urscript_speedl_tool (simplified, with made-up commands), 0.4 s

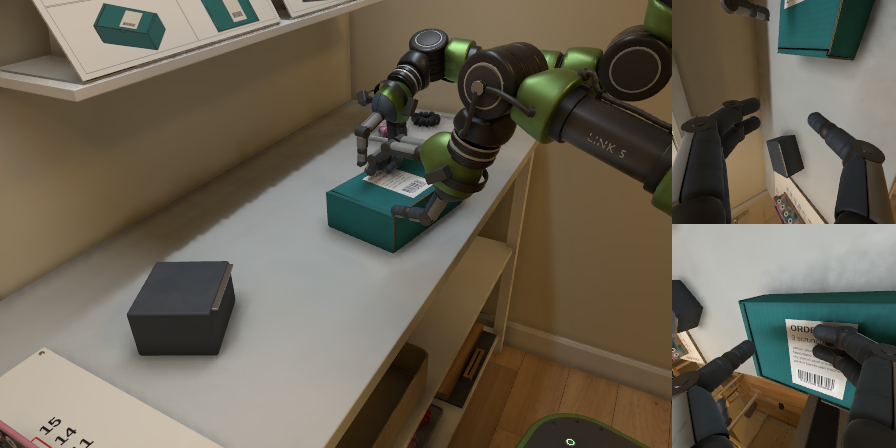R 53 405 890, -33 88 -34, 57 47 67, 59, tips 0 -39 137, 12 38 139, -12 38 138. L 63 345 678, -63 53 57, 40 85 -35, 52, tips 0 35 145, 12 -34 147, -12 -34 147. Base. Camera 1289, -2 51 86, 100 4 0

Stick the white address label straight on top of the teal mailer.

right: speedl(in_tool([-0.001, 0.000, 0.000, 0.00, 0.00, 0.00]), a=5)
right: rq_move(134)
right: set_thumb([0.000, 0.000, 0.000])
right: set_index([0.000, 0.000, 0.000])
right: set_middle([0.000, 0.000, 0.000])
left: speedl(in_tool([0.001, 0.000, -0.001, 0.00, 0.00, 0.00]), a=5)
left: rq_move(149)
left: set_thumb([0.000, 0.000, 0.000])
left: set_index([0.000, 0.000, 0.000])
left: set_middle([0.000, 0.000, 0.000])
set_base([0.000, 0.000, 0.000])
